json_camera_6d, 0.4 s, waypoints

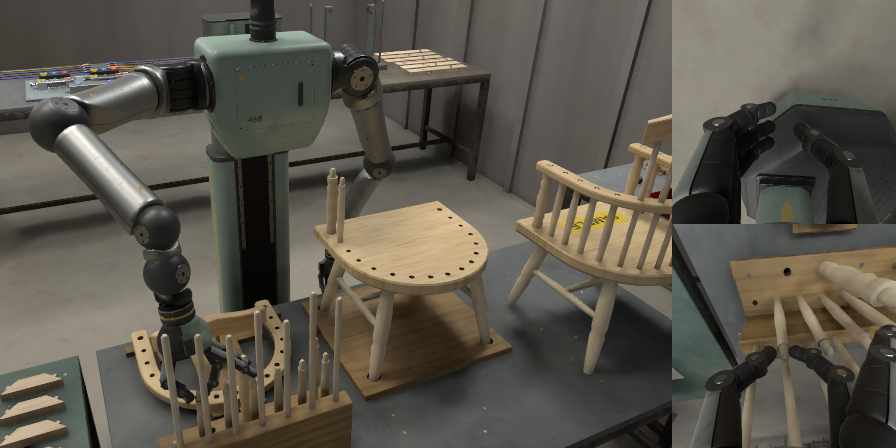R -249 301 1053, 15 94 31, 90 -26 35, 13, tips 0 -18 144, 23 100 132, 0 13 145, -23 101 131. L -17 243 2131, -5 88 47, 44 44 -78, 20, tips 0 20 145, 23 -18 146, 0 -18 146, -23 -18 146. Base. Camera 1566, 3 -87 -48
{"right": {"position": [-0.249, 0.301, 1.053], "rotation": [-0.412, -0.222, 0.884, 0.899, -0.259, 0.354], "gripper": 0.013, "thumb": [0.000, -0.018, 0.144], "index": [0.023, 0.100, 0.132], "middle": [0.000, 0.013, 0.145], "ring": [-0.023, 0.101, 0.131]}, "left": {"position": [-0.017, 0.243, 2.131], "rotation": [0.895, -0.175, 0.411, 0.444, 0.442, -0.779], "gripper": 0.020, "thumb": [0.000, 0.020, 0.145], "index": [0.023, -0.018, 0.146], "middle": [0.000, -0.018, 0.146], "ring": [-0.023, -0.018, 0.146]}, "base": [0.000, 0.000, 0.000]}

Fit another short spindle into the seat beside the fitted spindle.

{"right": {"position": [-0.249, 0.303, 1.054], "rotation": [-0.412, -0.220, 0.884, 0.898, -0.259, 0.354], "gripper": 0.000, "thumb": [0.000, -0.012, 0.145], "index": [0.023, 0.103, 0.129], "middle": [0.000, 0.009, 0.147], "ring": [-0.023, 0.103, 0.128]}, "left": {"position": [-0.017, 0.243, 2.131], "rotation": [0.895, -0.174, 0.411, 0.444, 0.441, -0.780], "gripper": 0.020, "thumb": [0.000, 0.020, 0.145], "index": [0.023, -0.019, 0.147], "middle": [0.000, -0.019, 0.147], "ring": [-0.023, -0.019, 0.147]}, "base": [0.000, 0.000, 0.000]}
